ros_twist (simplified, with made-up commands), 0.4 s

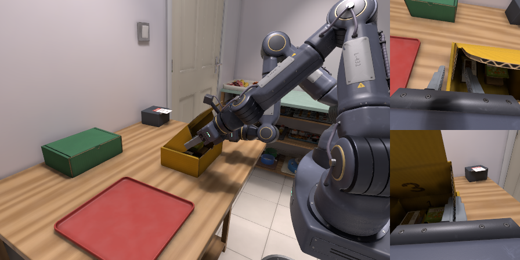R 518 -100 890, 99 -2 -13, -2 -100 -2, 2. L 507 90 903, 76 1 -66, 3 -100 2, 41. Base. Camera 190 683 1226, 43 -82 -38, -88 -48 4

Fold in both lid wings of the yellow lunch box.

right_twist: {linear: {x: 0.000, y: 0.000, z: 0.000}, angular: {x: 0.00, y: 0.00, z: 0.00}}
right_gripper: {position: 0.001}
left_twist: {linear: {x: -0.098, y: 0.083, z: 0.124}, angular: {x: 0.34, y: 0.07, z: -0.57}}
left_gripper: {position: 0.090}
cmd_vel: {linear: {x: 0.000, y: 0.000}, angular: {z: 0.000}}
